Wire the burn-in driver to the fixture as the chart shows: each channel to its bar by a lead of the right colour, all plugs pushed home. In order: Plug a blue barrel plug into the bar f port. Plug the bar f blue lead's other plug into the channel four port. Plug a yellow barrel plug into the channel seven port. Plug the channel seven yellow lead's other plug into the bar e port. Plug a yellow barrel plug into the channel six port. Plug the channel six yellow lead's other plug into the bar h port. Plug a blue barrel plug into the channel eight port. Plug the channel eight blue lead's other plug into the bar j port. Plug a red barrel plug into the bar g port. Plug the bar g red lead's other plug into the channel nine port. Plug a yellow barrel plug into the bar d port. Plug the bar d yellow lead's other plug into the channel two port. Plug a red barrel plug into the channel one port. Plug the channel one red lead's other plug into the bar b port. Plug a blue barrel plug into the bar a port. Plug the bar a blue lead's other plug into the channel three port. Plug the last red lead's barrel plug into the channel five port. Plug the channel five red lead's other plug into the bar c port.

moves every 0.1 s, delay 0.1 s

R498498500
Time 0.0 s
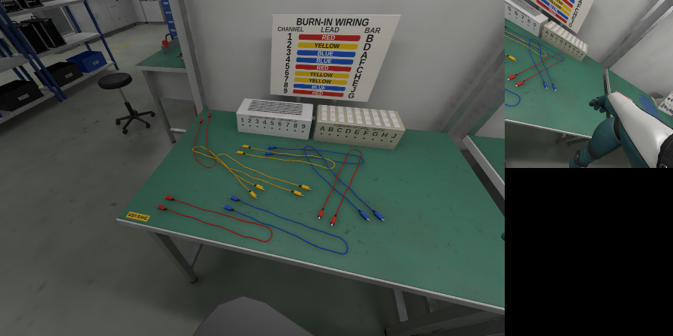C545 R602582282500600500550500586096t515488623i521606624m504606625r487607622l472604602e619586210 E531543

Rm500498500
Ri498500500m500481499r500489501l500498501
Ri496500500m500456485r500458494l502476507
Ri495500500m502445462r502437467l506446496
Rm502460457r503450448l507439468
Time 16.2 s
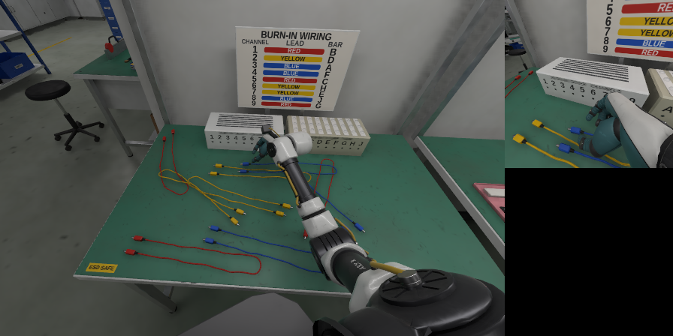C546 R508635403441581501501500600010t516527623i517561623m506544572r490540565l479539559e555618302 E475544

Rt499495501i498509502m500500502r500500502l500500501
R497501499t500496501i499504501r500500501
R491506501500498500500t500501500i500498500m500500501r499500500l501500500
R485512503500496500500t500501500i500499500m500500501r499500500l500500501
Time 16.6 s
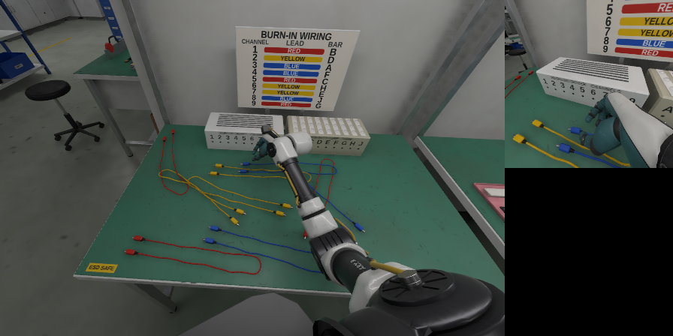C546 R507636403441581500501500600013t515527624i516566625m506543574r490540566l479539559e553618302 E475544

R482517504500495500500t500508499i500495499m500500498r500500499l500500499
R485519503500495500500t499498501i499504501m500500501r500500501l500500501
R489519502
R494514501m500500501r500500501
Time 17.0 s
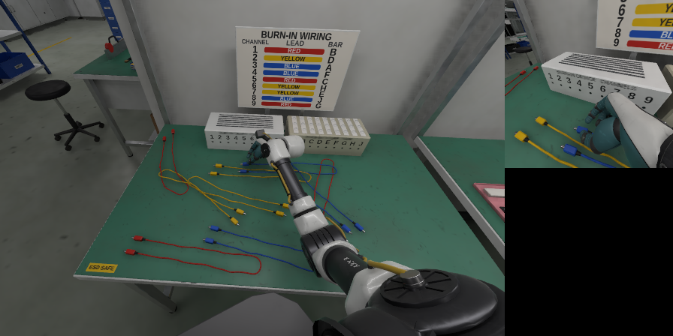C546 R502643404441581496494501600008t515531624i516564625m506543574r490540566l478539559e548617304 E475544

R497511499
R499506498t500499500
hold
hold
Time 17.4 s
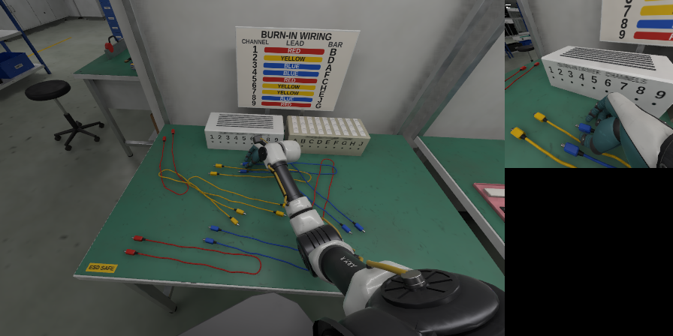C546 R501647405441581496494500600011t515528624i515566625m506543574r490540566l478539560e547618303 E475544

R499499499
Rt500499500
hold
R499500499t500499500
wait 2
Rt499503500i500497500
R499499498t499504499i500496499r500500499l500500499
Rt500510498i501491498m500500497r500500497l501500497
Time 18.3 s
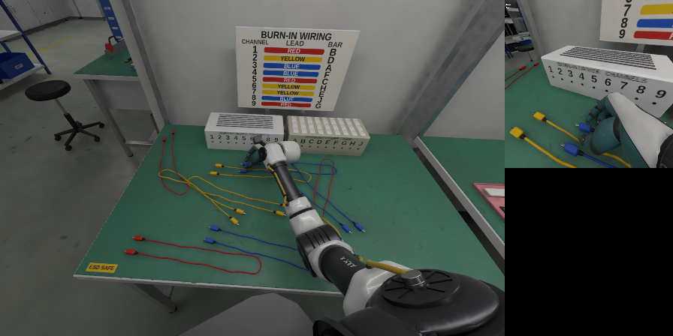C546 R500648405441581496494501600009t516529624i515564625m506543574r490540566l478539560e547618304 E475544

R500498498t501514496i502487496
Rt500511497m500500497r500500497l501501497
Rt500507498i501493498m500500497r500500497l501501497
Rt500502500i500498500m500500497
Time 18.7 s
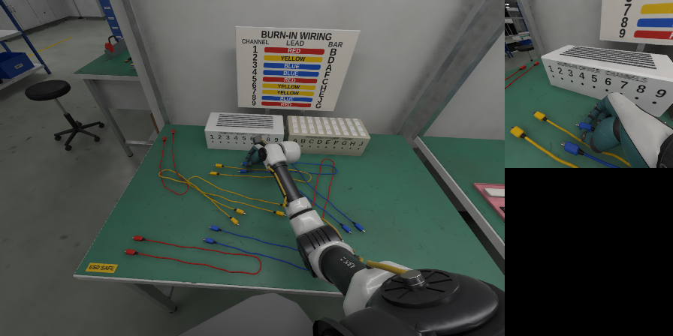C546 R501648405441581496494501600001t516535623i516559624m506543570r490540562l479540556e547618303 E475544

Rt500501500i500499500m500500497r500500497l500500498
Rt500502500i500498500m500500497l500500498
Ri500497499m500500497r500501498l500501498
Rt500504499m500501498
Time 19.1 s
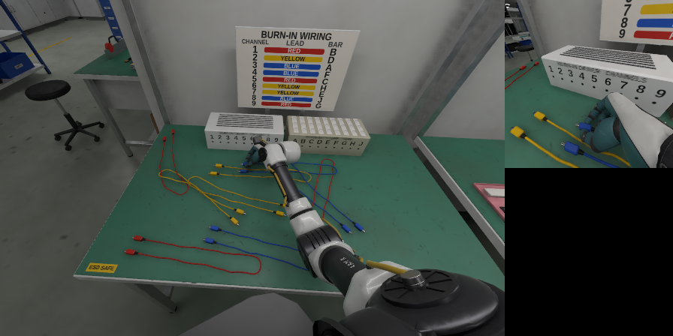C546 R501648405441581496494501600002t516534623i516559625m506544566r490540559l479540553e547618303 E475544

R499495499501500500500t501507498i501493498m500501498r500501499
R499488499503499500500t501509498i501492498m500501498r500501498l500501499
R501477498506499499500
R504466497508500499500i501491497m500500498
